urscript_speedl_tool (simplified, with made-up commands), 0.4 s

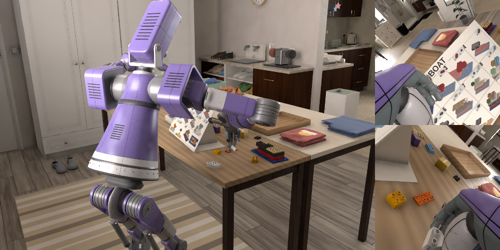R 198 619 1586, 1 100 0, 43 0 90, 25, tips 15 26 124, 24 67 125, 7 67 125, -10 40 58. L -117 385 1984, 0 100 0, -100 0 -3, 46, tips 15 -17 124, 23 -78 125, 6 -78 125, -10 -41 66. Base. Camera 1498, -1 30 95, 100 3 0

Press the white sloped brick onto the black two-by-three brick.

right: speedl(in_tool([-0.085, -0.096, -0.039, 0.02, 0.02, -1.05]), a=5)
right: rq_move(227)
right: set_thumb([-0.002, -0.010, 0.005])
right: set_index([0.000, 0.008, 0.003])
right: set_middle([0.002, 0.007, 0.007])
right: set_ring([0.000, 0.003, -0.003])
left: speedl(in_tool([0.000, 0.000, 0.000, 0.00, 0.00, 0.00]), a=5)
left: rq_move(132)
left: set_thumb([0.000, 0.000, 0.000])
left: set_index([0.000, 0.000, 0.000])
left: set_middle([0.000, 0.000, 0.000])
left: set_ring([0.000, 0.000, 0.000])
set_base([0.000, 0.000, 0.000])
